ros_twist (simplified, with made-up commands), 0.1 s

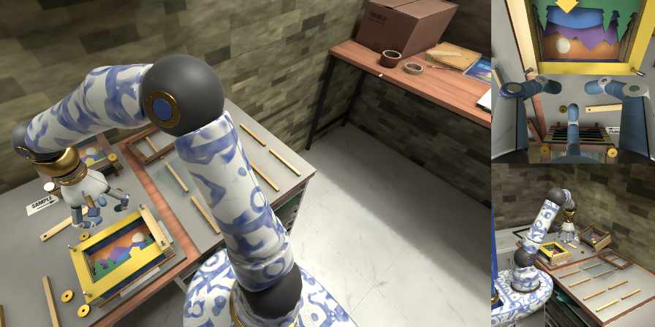R 454 190 111, -6 -3 -100, 50 87 -5, 38, tips 0 -27 133, 23 14 133, -23 14 132. Base. Camera 0 103 664, 50 -40 -77, -63 -78 0

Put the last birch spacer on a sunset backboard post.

twist: {linear: {x: 0.147, y: 0.142, z: -0.072}, angular: {x: -0.01, y: -0.06, z: -1.13}}
gripper: {position: 0.038}
thumb: {thumb_x: 0.000, thumb_y: 0.000, thumb_z: 0.000}
index: {index_x: 0.000, index_y: 0.000, index_z: 0.000}
middle: {middle_x: 0.000, middle_y: 0.000, middle_z: 0.000}
cmd_vel: {linear: {x: 0.000, y: 0.000}, angular: {z: 0.00}}
